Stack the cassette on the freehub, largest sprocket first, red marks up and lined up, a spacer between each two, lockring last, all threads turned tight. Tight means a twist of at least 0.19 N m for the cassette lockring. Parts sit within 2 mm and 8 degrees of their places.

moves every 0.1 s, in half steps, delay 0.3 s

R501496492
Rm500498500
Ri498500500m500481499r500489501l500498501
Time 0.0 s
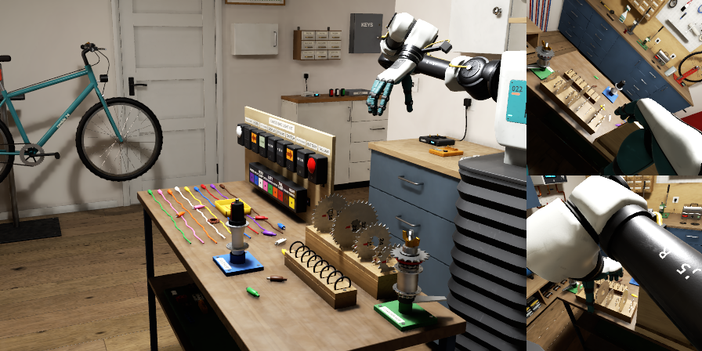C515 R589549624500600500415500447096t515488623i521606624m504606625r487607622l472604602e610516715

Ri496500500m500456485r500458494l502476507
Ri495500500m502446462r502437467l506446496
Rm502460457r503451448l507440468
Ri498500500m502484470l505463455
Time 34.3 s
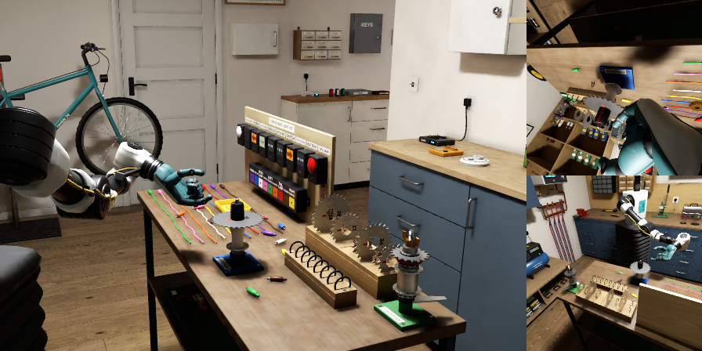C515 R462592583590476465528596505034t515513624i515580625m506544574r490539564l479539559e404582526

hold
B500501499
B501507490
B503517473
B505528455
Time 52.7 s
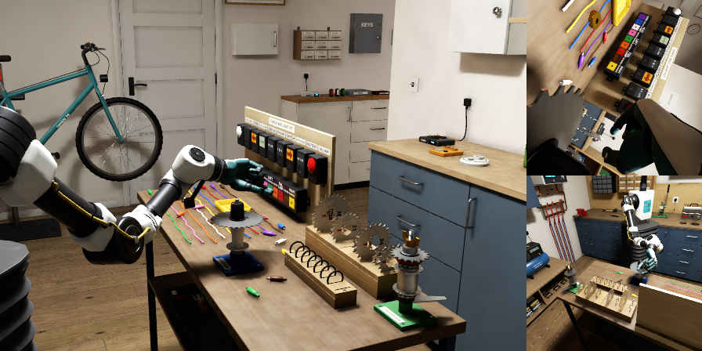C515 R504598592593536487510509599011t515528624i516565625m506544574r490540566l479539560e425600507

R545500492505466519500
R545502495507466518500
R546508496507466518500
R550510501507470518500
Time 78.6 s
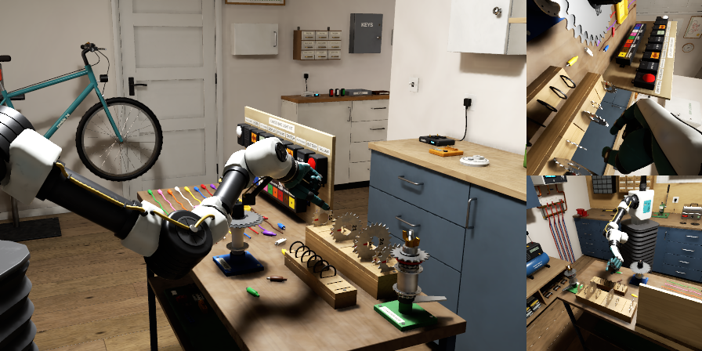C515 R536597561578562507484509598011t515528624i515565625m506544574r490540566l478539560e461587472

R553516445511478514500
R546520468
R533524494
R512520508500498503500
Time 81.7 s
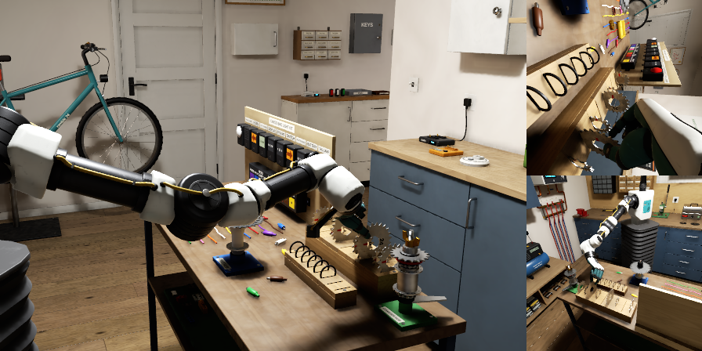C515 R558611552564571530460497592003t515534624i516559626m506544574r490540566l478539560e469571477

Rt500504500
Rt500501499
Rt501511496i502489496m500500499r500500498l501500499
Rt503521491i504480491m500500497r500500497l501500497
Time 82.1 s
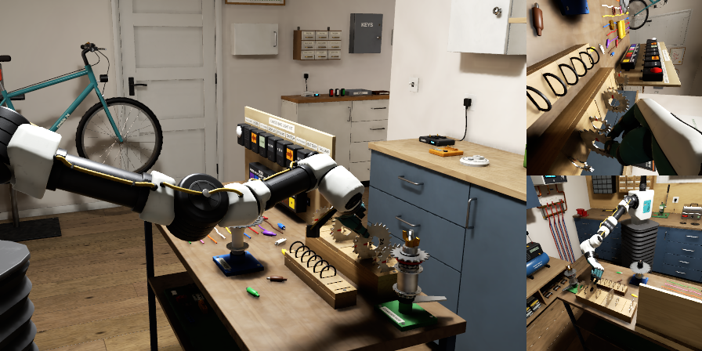C515 R558611552564571530460497592000t515538625i516553626m506544574r490540566l478539560e469571476

Rt503527488i505475487
Rt503527487m500500497r500500497l500500497
Rt503528488i505475487m500500497r500500497
R493494495t503527488m500500497r500500497l500500498
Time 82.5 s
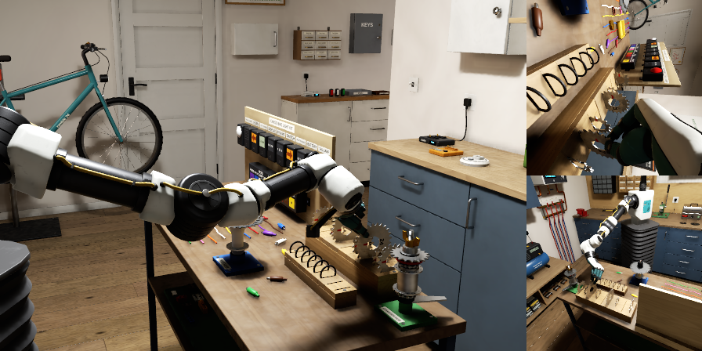C515 R558611552564571530460497592000t515539624i517550625m506544572r490540564l479540558e469571476

Ri505474487m500500497r500500497l501501498
hold
R495494497i505473486m500500497r500501497l500501498
hold
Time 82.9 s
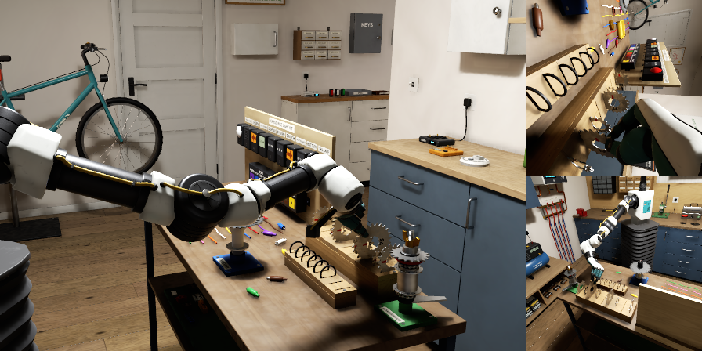C515 R558611552564571530460497592000t515540624i517551625m506544568r490540560l479540555e469571476

Rm500500497l500500498
R495492497r499501499l500501498
R495482497
R495470497m500501499r499501499
R493456495
R492448496497500497500
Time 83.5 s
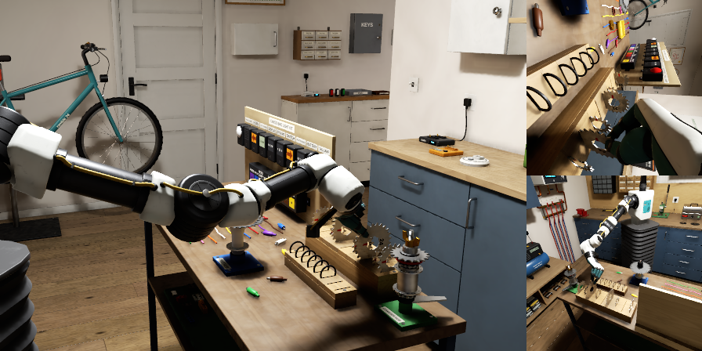C515 R558611552564571530460497592000t515540624i517551625m506544564r490541557l479541552e469571476

R484438503491498495500
R471438515481498492500
R459450525472498487500
R450468530465500485500
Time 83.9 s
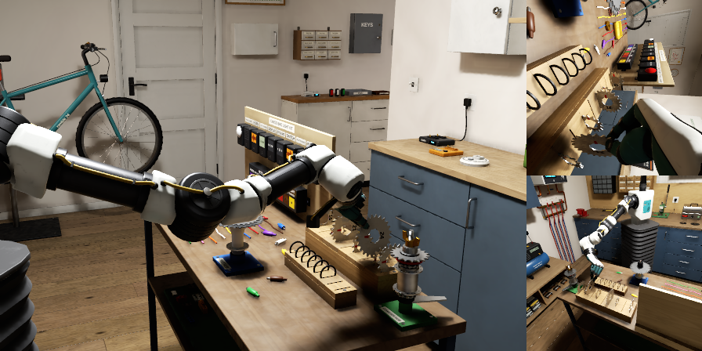C515 R558604552565570529460498592000t514540624i517550625m506545563r490542556l478542551e470570474

R444480530465502482500
R441482529465504482500
R434484530464504480500
R425482532465506479500t506526488r500501499
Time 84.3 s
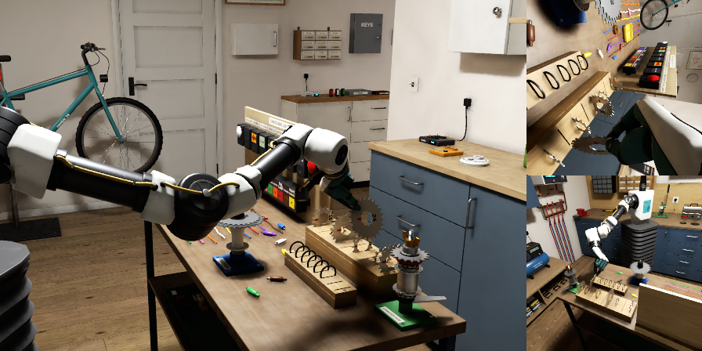C515 R551595555569570518460517590000t514541624i517550625m506545563r490542556l478542551e468572478

R414484536465506479500
R405484538464506480500
R395486541465504482500
R389486544465502482500
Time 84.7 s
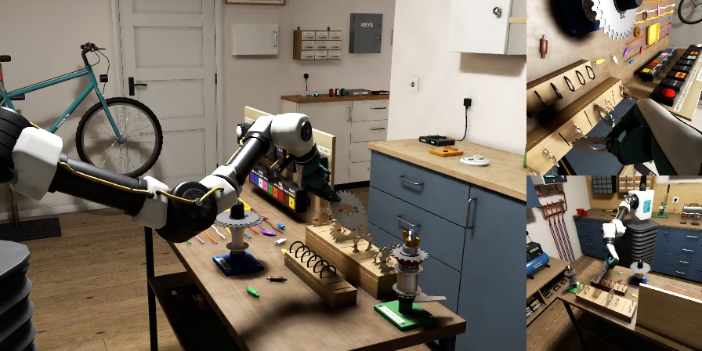C515 R539593561578562500466543584000t514541624i517550625m506545563r490542556l478542551e461578489

R387486542465500482500
R389484538464502480500
R393486530462502479500
R396486524464504478500
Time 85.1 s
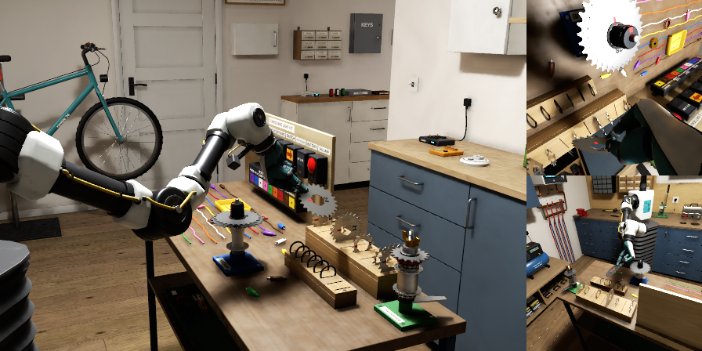C515 R520590569585550484475565572000t514540624i517550625m506545563r490543556l478542551e446584506

R403492519465504479500
R406494514467504478500
R408500510464504478500
R409510509464502478500
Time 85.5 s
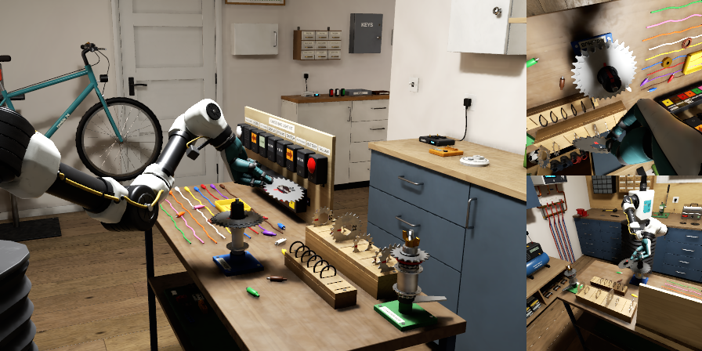C515 R499587575590533473486583554000t514540624i517550625m506545563r490543556l478542551e427586519

R418524507468502482500
R430538505473500486500
R457544501482500491500t507526488i505474487
R482542499
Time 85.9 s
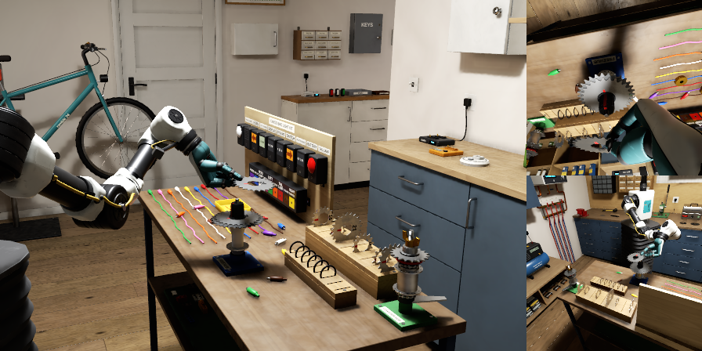C515 R481587578593513465499594533000t514540624i517550625m506545563r490543556l478542551e411587524

R497526497
hold
hold
hold
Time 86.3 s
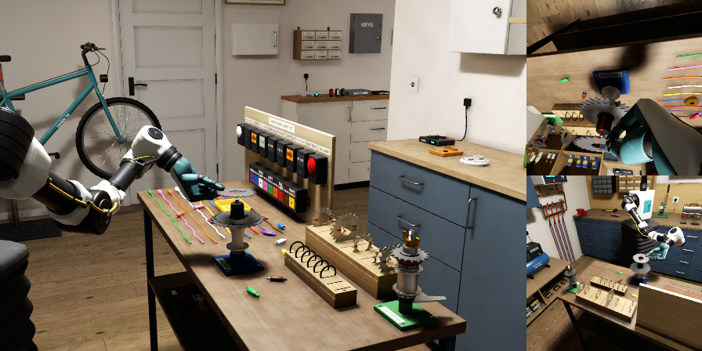C515 R472595579593502464506598520000t514540624i517550625m506545563r490543556l478542551e404590524

hold
hold
R499496498
R500496500
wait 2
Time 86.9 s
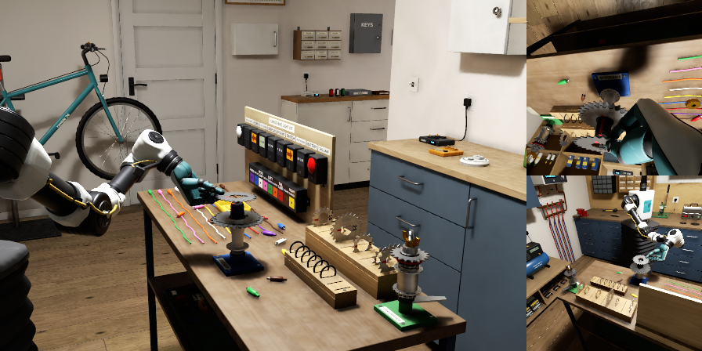C515 R472597579593502464506598520000t514540624i517550625m506545563r490543556l478542551e404590524

hold
R499500498505502496500
R500506500508502494500
R500514497508502494500
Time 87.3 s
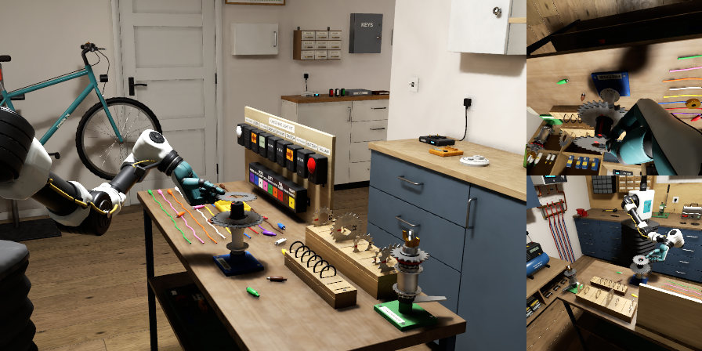C515 R473597579593502464506598520000t514540624i517550625m506545563r490543556l478542551e404590524

R499518498
R499518498t508527487i505475487
R497518500502500499500
R497520497
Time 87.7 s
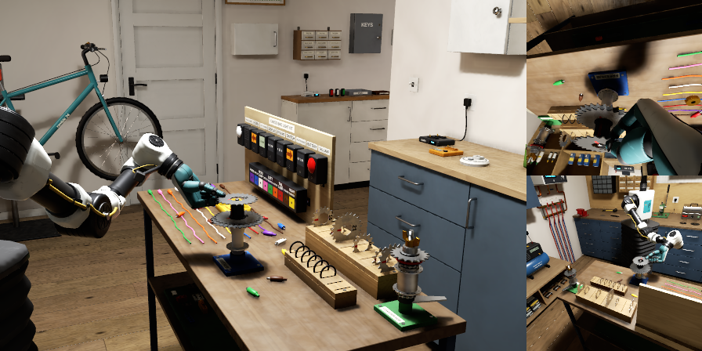C515 R473599579593501463509597524000t514540624i517550625m506545563r490543556l478542551e404591523

R497518497
R497510497
hold
hold
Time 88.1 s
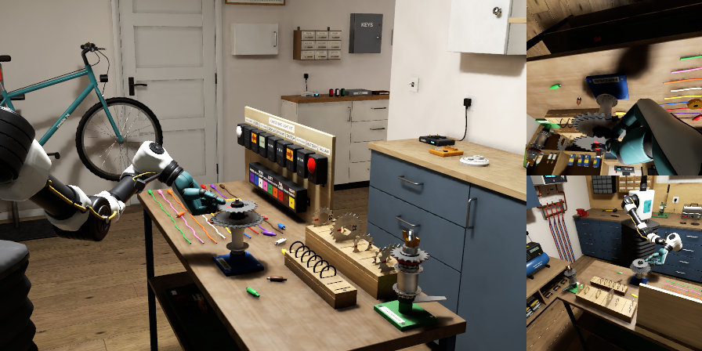C515 R473604579593501463509596525000t515540624i517551625m506545563r490543556l478542551e404593522

hold
Rt506520491i504481491
Rt502507498i501493498
Rt500499500i500501500
Rt500497500i500503500
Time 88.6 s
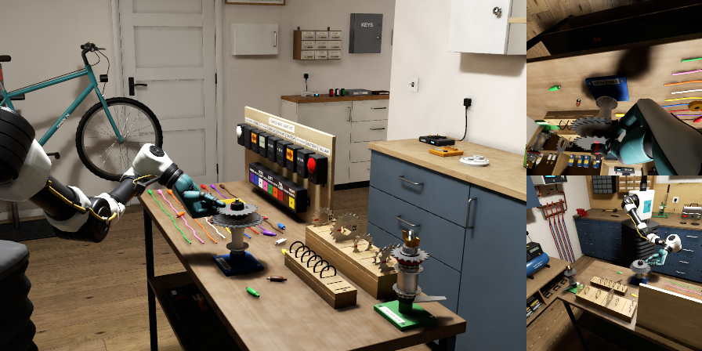C515 R473605579593501463509596525000t515541624i517551625m506545563r490543556l478542551e404593522

R499498498t501498500i500503500
Ri500504500
Ri500504500
Rt500501499i499506499
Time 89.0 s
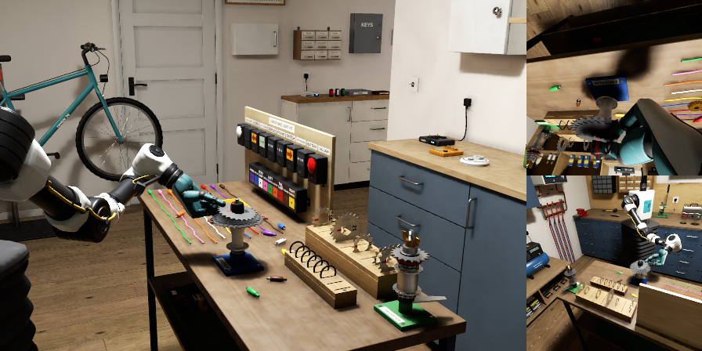C515 R473605579593501463509596525000t514537625i517551625m506545563r490543556l478542551e404593522

hold
Ri499506498
R497498500i499506500
R491500502t500501500
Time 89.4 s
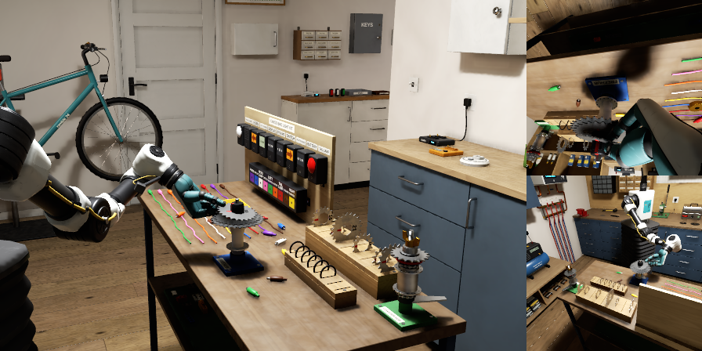C515 R473605579593500463509596525000t515536624i517552626m506545563r490543556l478542551e404593522

R481504505
R475506507i499504502
R471504508501500502500t500491500i499515501m500500502r500499502l500499501
R466496515504504502500t500479501i499529499m500500504r501497503l501497503
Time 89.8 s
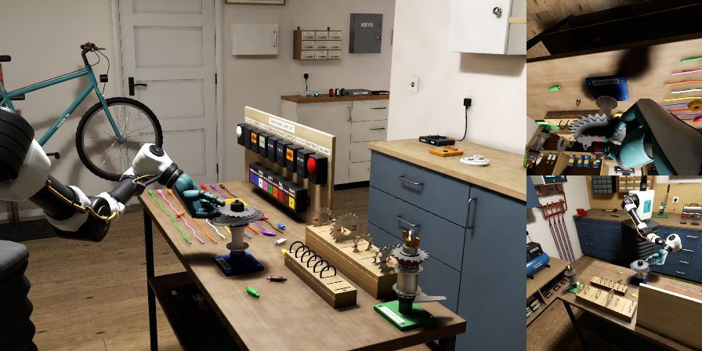C515 R473605579593501463509596525000t515537624i516555623m506545563r490543556l478542551e404593522

R462486523511508504500t500478501i499534498m500499504r500498506l500499504
R479472528519514505500i500529497m500499508r500499504l500499503
R499462524528518509500i500515499m500499507l500501504
R516456520532522510500i500494502r500500502l501499504
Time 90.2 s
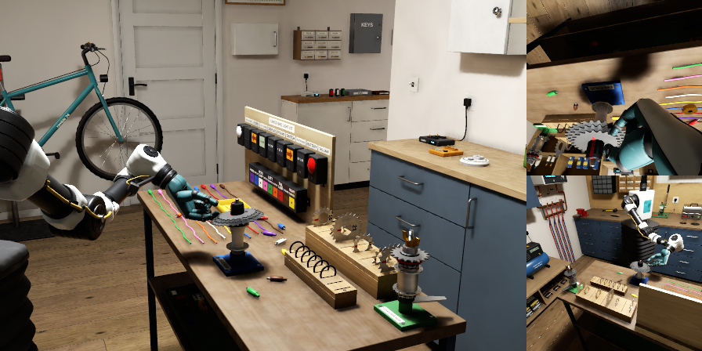C515 R467606581593502463508596526012t515529624i516567624m506545565r490541557l478540552e401592523

R523460512532524510500i500487503m500500502r500500502l501499504
R528464509532526510500r500500502
R529466505533526509500i500494501r500500502
R533470499532526508500r500500502
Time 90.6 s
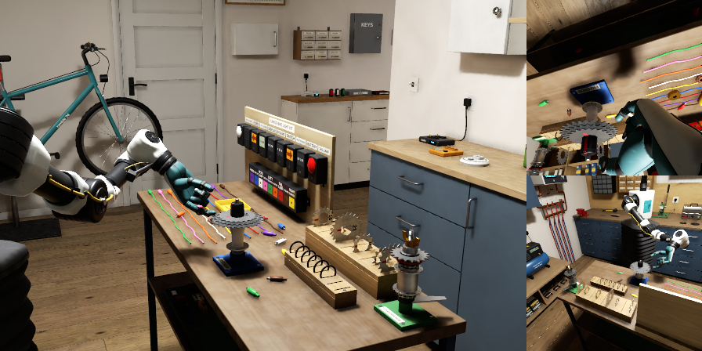C515 R466601586588514454507591540039t515514625i515592623m506543573r490540562l478540557e402583529

R537476495530526509500r500500502
R542480492530526509500
R546484486529526507500
R549488481531528506500
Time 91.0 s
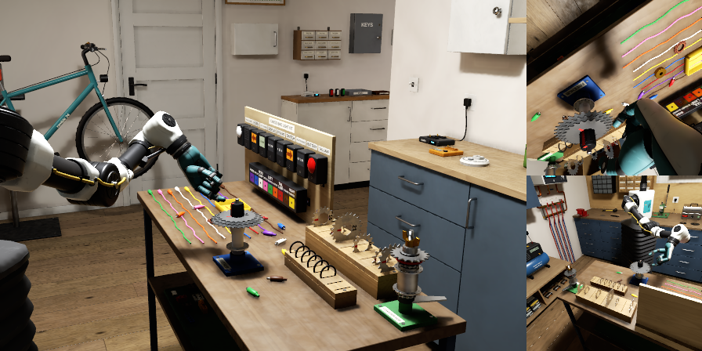C515 R472596587577530443511581558033t515514625i515580625m506543574r490540565l479539559e408576532

R552494476529528505500
R556498470529530505500
R556504465529530505500
R557506459531530503500
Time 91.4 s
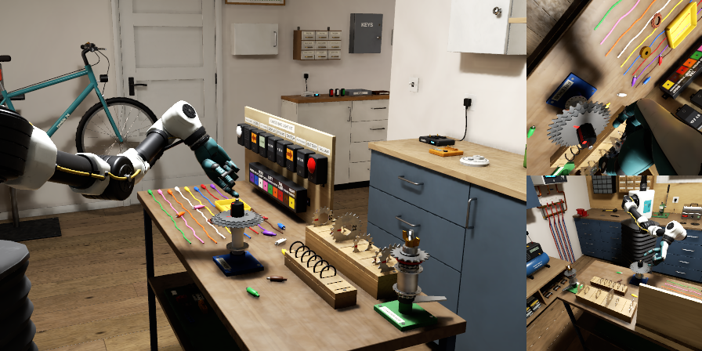C515 R480594586565544439517570569033t515514625i515580625m506543574r490540566l479539559e416573531

R558510454530528502500
R558512451530528502500
R558514448530528502500
R554516449531528503500
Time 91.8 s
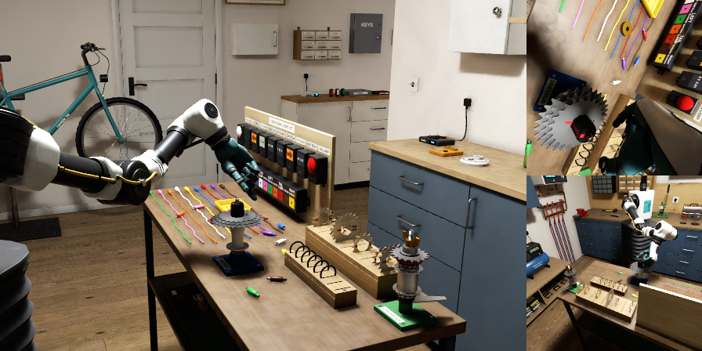C515 R492596579549561438532554578033t515514625i515580625m506543574r490540566l479539559e425576526

R549518450529528505500
R545518451531528506500
R544518452531526506500
R542518456531526506500
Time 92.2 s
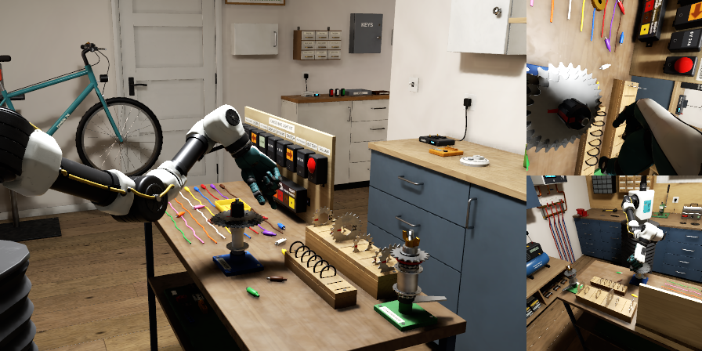C515 R503600569536574443546538580033t515514625i515580625m506543574r490540566l479539559e435582517

R540520457531526506500
R540520460532526508500
R540520460532526508500
R540518457530528509500
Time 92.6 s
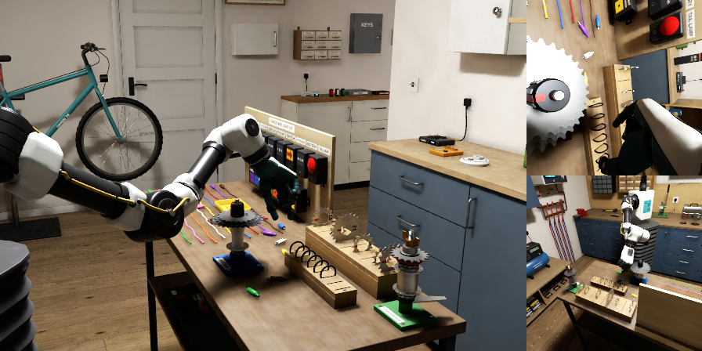C515 R512604561523586455560524577033t515514625i515580625m506543574r490540566l479539559e445587505

R540518457530528509500
R542516456530528509500
R542516456530528509500
R540514455529528510500
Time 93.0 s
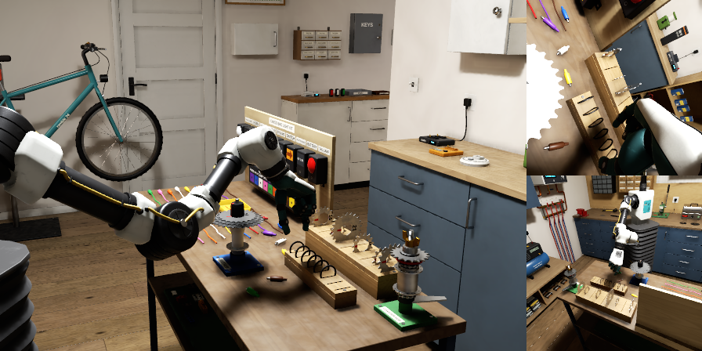C515 R520610554511595471572512568033t515514625i515580625m506543574r490540566l479539559e454588490

R542514453528530509500
R545516451529530507500
R545522454528528506500
R529532466518518503500
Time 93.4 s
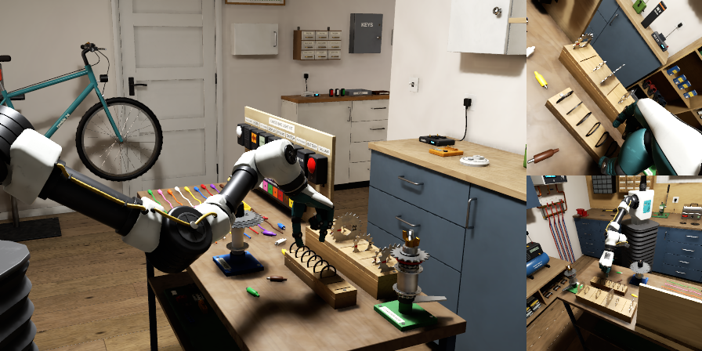C515 R528614546501599490583505555033t515514625i515580625m506543574r490540566l479539559e462586474

R512540486508508501500
R500530497
hold
hold
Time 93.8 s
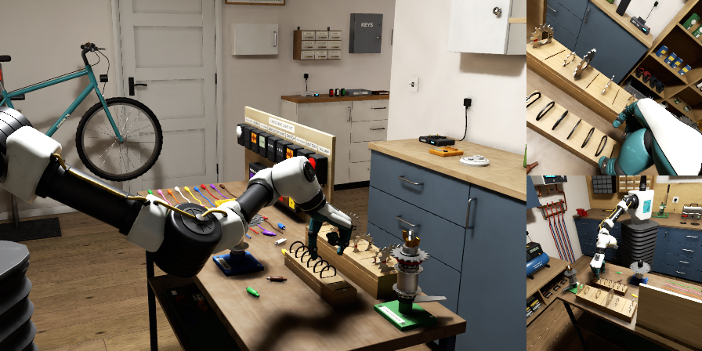C515 R537619538496600507592501540033t515514625i515580625m506543574r490540566l479539559e467580460

R496496498
hold
R496502498
R496514501
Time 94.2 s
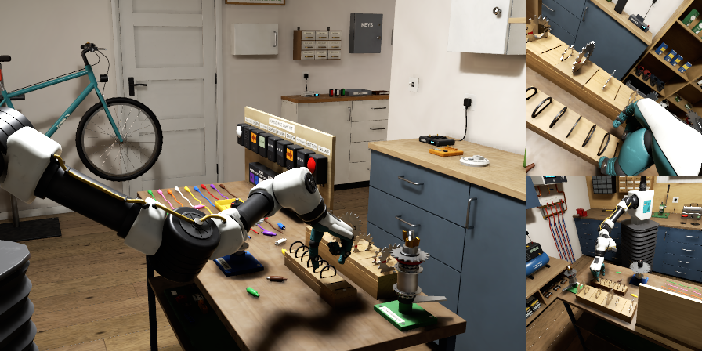C515 R537623538496600508592500539033t515514625i515580625m506543574r490540566l479539559e466582460

R496526501
R496528501502500499500
R497520500
hold
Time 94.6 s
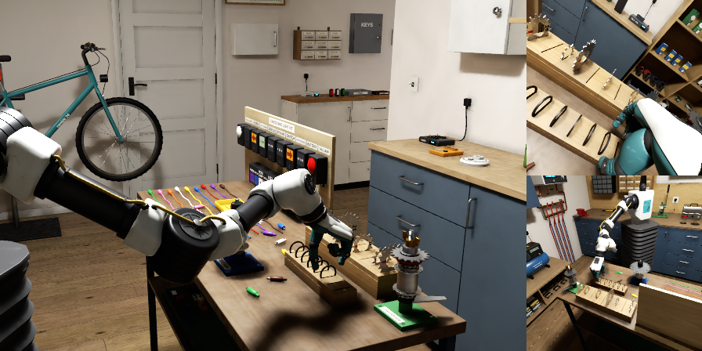C515 R537624538497600508592500539033t515514625i515580625m506543574r490540566l479539559e465583460

hold
hold
Rt501505500i500495500
hold
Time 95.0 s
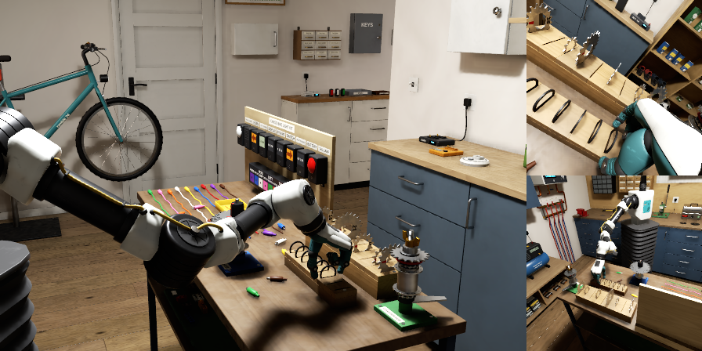C515 R537629539497600509592499539033t515514625i515580625m506543574r490540566l479539559e464585461

Rt500504500i500495500
Rt500504500i500495500
Rt500504500i500495500
Rt500502499i500497499r500500499l500500499
Rm500500498r500500498
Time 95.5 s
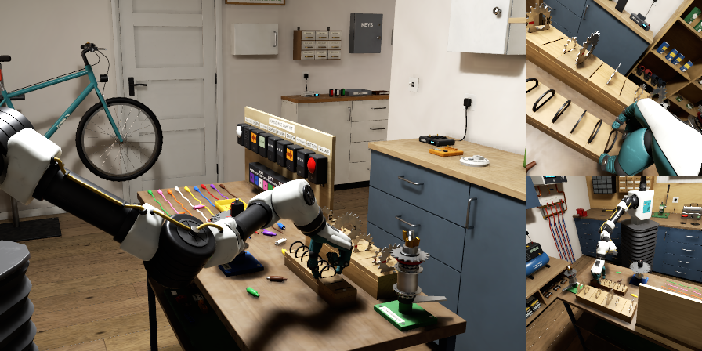C515 R537629539497600509592499539026t515518625i515575625m506543574r490540566l479539559e464585461

Rm500500497l500501498
Rt500502500r500501498
Ri500499500
hold
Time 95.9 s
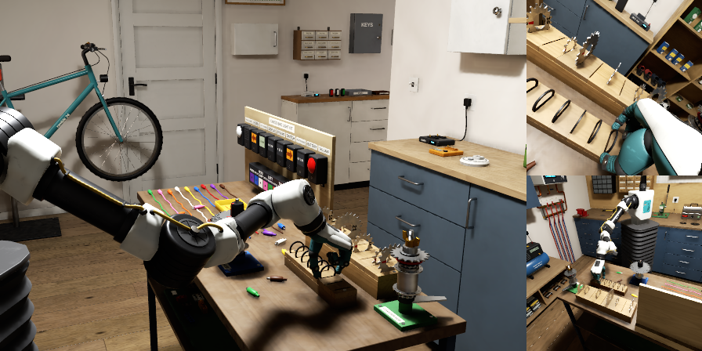C515 R537629539497600509592499539025t515519624i515574625m506544573r490540565l479539559e464585461

hold
R496484498t500503500i500497500m500500499r500500499l500500499
R497472500
R499456498
R494448499497498500500
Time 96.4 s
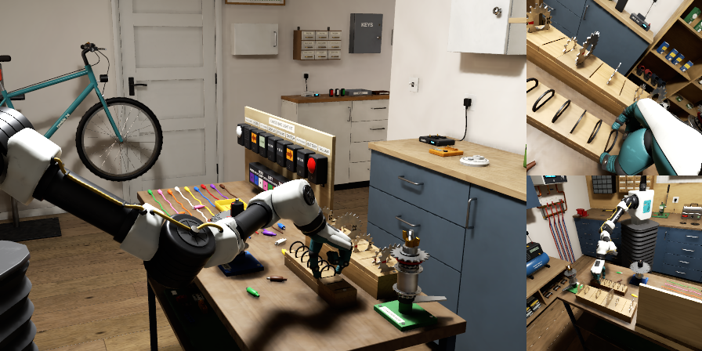C515 R537629539497600509592499539025t515519624i515574625m506543571r490541563l478540557e464585461

R485440507489496493500
R470442517482492487500
R462452526475490482500
R459464528470492478500
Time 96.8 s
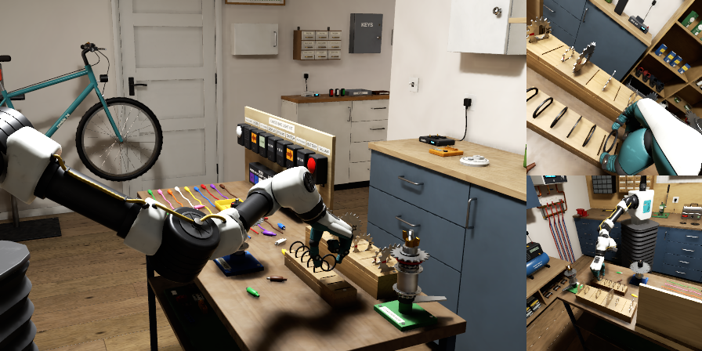C515 R537622538497600508592499540024t515519625i515574625m506543570r490541562l478540557e466582460

R458472531467494475500
R454472532467494475500
R452470533466494476500
R449468536466496476500
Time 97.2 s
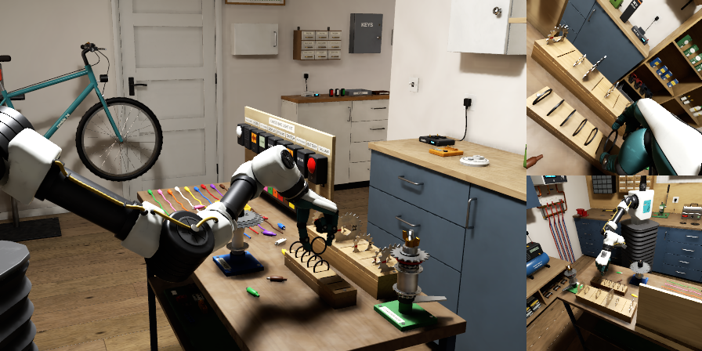C515 R530613543511599490589495545024t515519625i515574625m506543570r490541562l478540557e463586468

R446468538466496476500
R443468538466496476500
R440468541464494478500
R440468541466494476500
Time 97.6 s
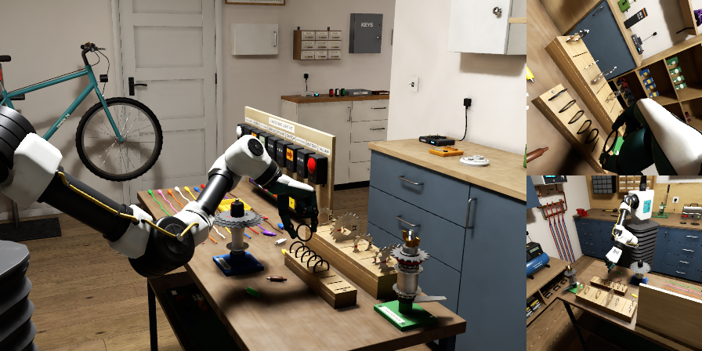C515 R522607549527591469586492550024t515519625i515574625m506543570r490541562l478540557e451594485

R440470541466492476500
R440472538466492476500
R442474536466492476500
R442476534467494475500
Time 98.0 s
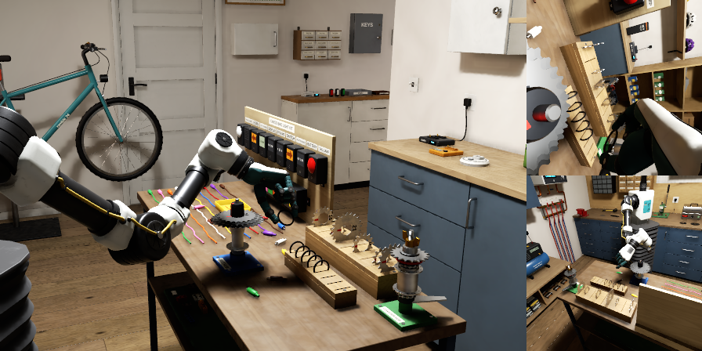C515 R511601557542576450583491555024t515519625i515574625m506543570r490541562l478540557e438596501

R445478531468496477500
R445478531466496476500
R447480533464496478500
R447482533465496479500
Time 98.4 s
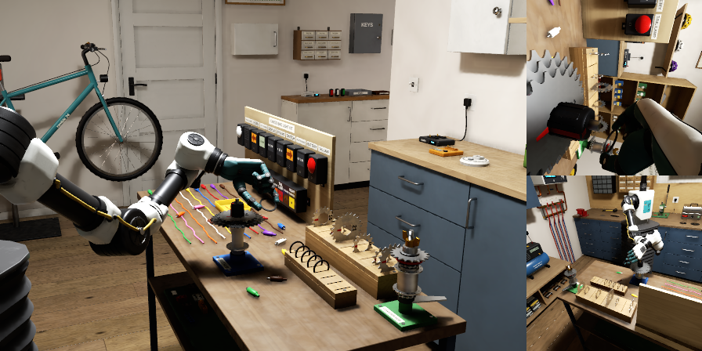C515 R500596563555555437579492561024t515519625i515574625m506543570r490541562l478540557e426596511

R445486534467494478500
R448490534467494478500
R454510529471494483500
R466524522479496486500
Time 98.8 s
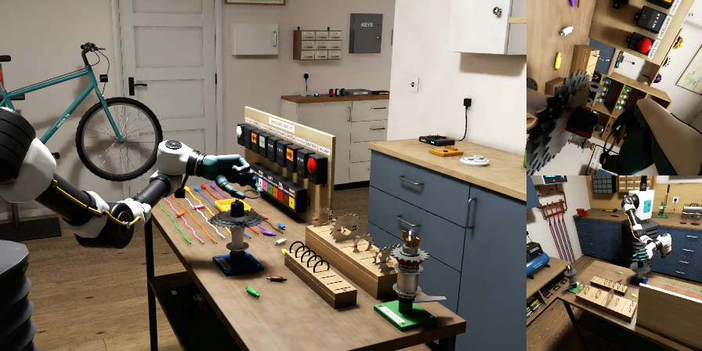C515 R490592570563530428576495565024t515519625i515574625m506543570r490541562l478540557e417595517

R482538512489498493500
R493538503
R497524497t499503500i501497500
hold
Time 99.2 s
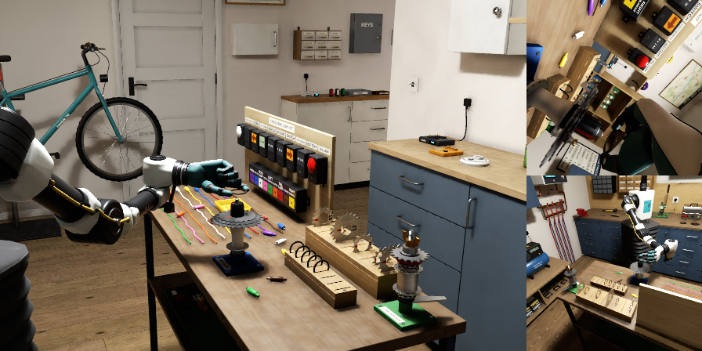C515 R482594576568509427573499568024t515519625i515574625m506543570r490541562l478540557e411594520

R497498497
hold
hold
R497498500502500499500
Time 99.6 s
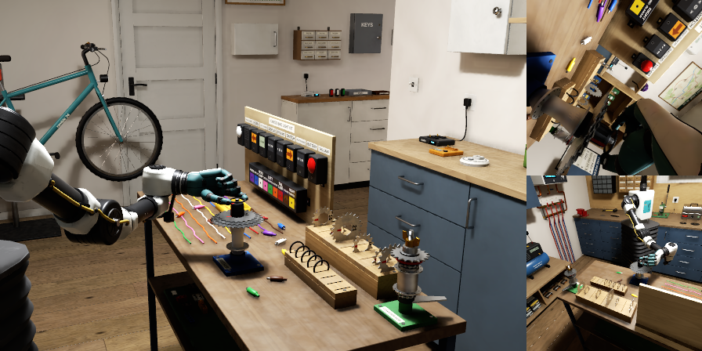C515 R482599576568508427573499568024t514519625i515574626m506543570r490541562l478540557e410594520

R497500500503500497500
R497504500
R497508500
R499510498502500499500
R497510497
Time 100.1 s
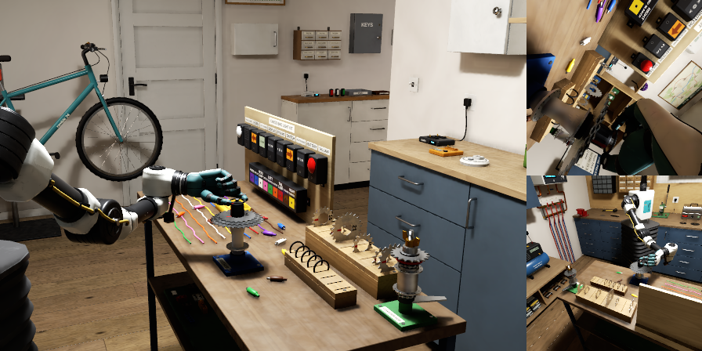C515 R482599576568509427573498568024t514519625i515574626m506543570r490541562l478540557e410594520

R499506496t501503499
R497502497
hold
R497496500
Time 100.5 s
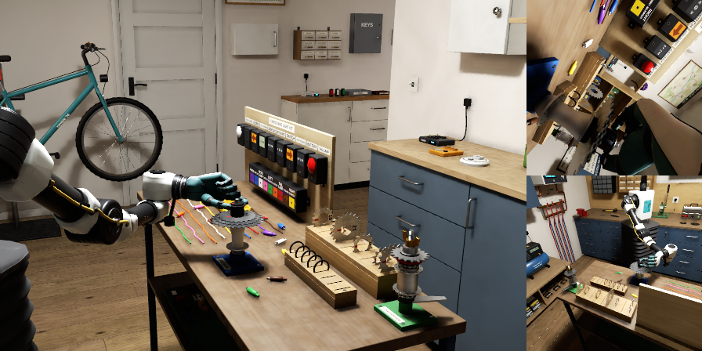C515 R482602576568509427573497568024t514519625i515574626m506543570r490541562l478540557e410594520

hold
R496496498
R496504498
R496514498
